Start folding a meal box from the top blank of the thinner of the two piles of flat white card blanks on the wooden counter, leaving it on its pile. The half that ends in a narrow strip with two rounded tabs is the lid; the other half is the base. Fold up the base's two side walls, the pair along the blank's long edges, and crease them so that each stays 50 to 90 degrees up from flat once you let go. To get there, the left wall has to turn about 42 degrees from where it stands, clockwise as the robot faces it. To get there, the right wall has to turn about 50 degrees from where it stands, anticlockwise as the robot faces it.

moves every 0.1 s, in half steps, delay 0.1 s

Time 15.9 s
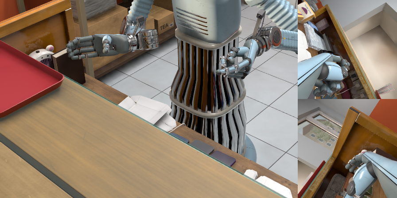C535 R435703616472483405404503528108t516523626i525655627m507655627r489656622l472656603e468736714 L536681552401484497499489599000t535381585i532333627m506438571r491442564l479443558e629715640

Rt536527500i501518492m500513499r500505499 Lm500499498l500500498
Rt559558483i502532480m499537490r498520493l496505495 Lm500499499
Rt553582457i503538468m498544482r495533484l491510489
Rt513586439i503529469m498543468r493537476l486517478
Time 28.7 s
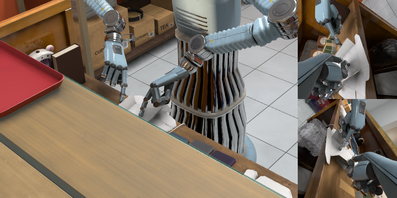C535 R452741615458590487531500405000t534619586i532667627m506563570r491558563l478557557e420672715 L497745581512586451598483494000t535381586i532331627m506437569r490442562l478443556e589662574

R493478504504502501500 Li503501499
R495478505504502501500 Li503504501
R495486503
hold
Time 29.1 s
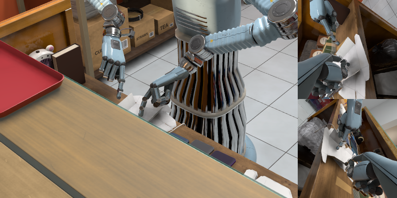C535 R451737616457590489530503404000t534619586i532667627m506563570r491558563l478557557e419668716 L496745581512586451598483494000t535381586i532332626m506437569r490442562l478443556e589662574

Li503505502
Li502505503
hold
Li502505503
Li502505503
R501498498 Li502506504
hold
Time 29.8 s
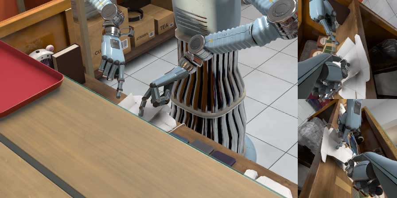C535 R450737616457590489530503405000t534619586i532667627m506563570r491558563l478557557e419668715 L496745581512586451598483494000t535381586i532333626m506437569r490442562l478443556e589662574

Li502505504
hold
hold
R499486504 L504488501
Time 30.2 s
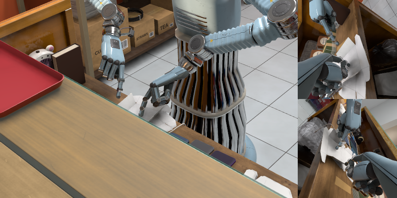C535 R451737615457590489530503405000t534619586i532667627m506563570r491558563l478557557e419667715 L496744581512586451598483494000t535381586i532333627m506437569r490442562l478443556e589662574

R499470512 L504466499i502504502
R500456523 L507438498i500501500
R500450531 L515422498501502502500i499497498
R500450533 L538424496502506509500i498496498
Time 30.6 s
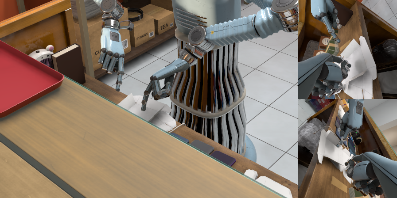C535 R450728620457590489530502405000t534619586i532667627m506563570r491558563l478557557e419660721 L498733580512586451598482493000t535381586i533336629m506437569r490442562l478443556e594653576

R501454529 L557434494503508513500
R501470521 L546458498501506511500
R499486510 L525480498500504506500
R498494506 L514492495503502503500
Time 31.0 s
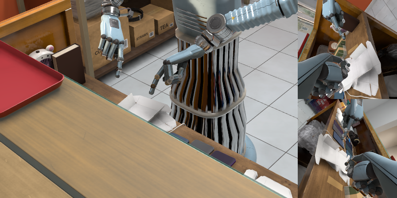C535 R450721624457590489530502405000t534619586i532667627m506563570r491558563l478557557e421655726 L507723580503587452599490488000t535381586i532333628m506437569r490442562l478443556e609644586

R501494504 L515492498503500505500e524496519
R501492504 L519490499501502504500e527500522
R500492506 L519490499499502502500e524492521
R500494506 L517490498499502504500
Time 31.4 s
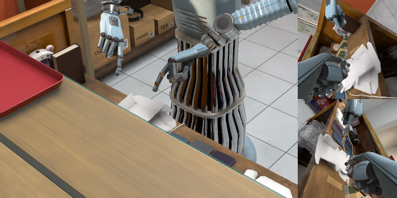C535 R451719626457590489530503405000t534619586i532667627m506563570r491558563l478557557e421653728 L511721579500588453599493487000t535381586i532333628m506437569r490442562l478443556e614643590

R500494506 L516490500501502504500
R500492508 L518488501501502504500
R502490509e503484505 L518488501501502504500e507464522
L512494503e503472513
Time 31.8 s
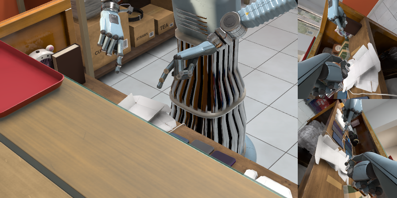C535 R451717627457590489530502405000t534619586i532667627m506563570r491558563l478557557e421651729 L515718579496588453599497485000t535381586i532333628m506437569r490442562l478443556e616636595

R499498502 L505500503500502500500
hold
hold
hold
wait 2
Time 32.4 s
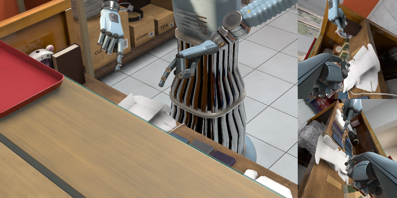C535 R451718627457590489530503405000t534619586i532667627m506563570r491558563l478557557e422650730 L515718579496588453599497484000t535381586i532333628m506437569r490442562l478443556e616635595

R499500502 L500500500
hold
hold
hold
hold
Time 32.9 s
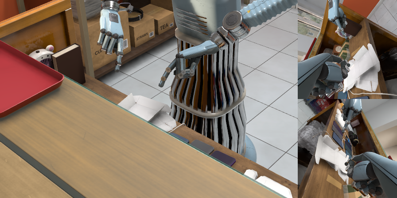C535 R450718628457590489530503405000t534619586i532667627m506563570r491558563l478557557e422650730 L515718579496588453599497484000t535381586i532333628m506437569r490442562l478443556e616635595

hold
hold
hold
hold
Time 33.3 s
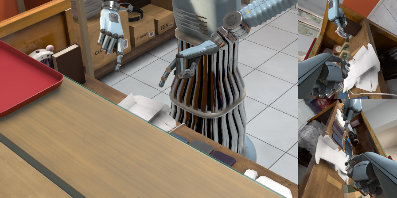C535 R450718628457590489530503405000t534619586i532667627m506563570r491558563l478557557e422650730 L515718579496588453599497484000t535381586i532333628m506437569r490442562l478443556e616635595

hold
hold
hold
hold
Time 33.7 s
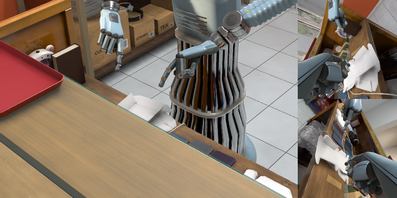C535 R450718628457590489530503405000t534619586i532667627m506563570r491558563l478557557e422650730 L515718579496588453599497484000t535381586i532333628m506437569r490442562l478443556e616635595

done
